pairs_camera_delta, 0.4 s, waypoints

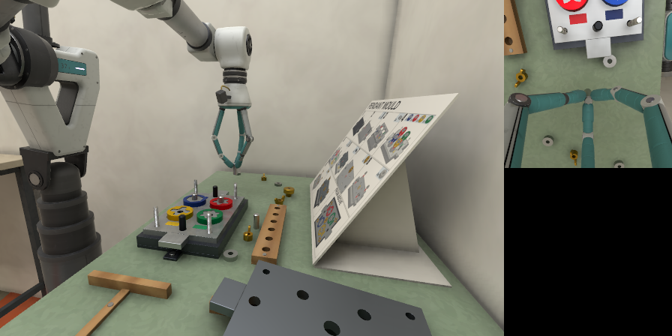R -45 -12 665, -1 97 24, -67 -19 72, 7, tips 0 -9 198, 9 5 199, -9 5 198. Base. Camera 1066, 2 -97 -24

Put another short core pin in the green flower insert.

position x=-20 y=+11 z=-115 rotation rx=-0.2 ry=-0.1 rz=+0.3 grip=-7 thumb thumb_x=+0 thumb_y=+12 thumb_z=-4 index index_x=-16 index_y=-10 index_z=-7 middle middle_x=+15 middle_y=-9 middle_z=-7 | base forward=+0 left=+0 turn_left=+0.0
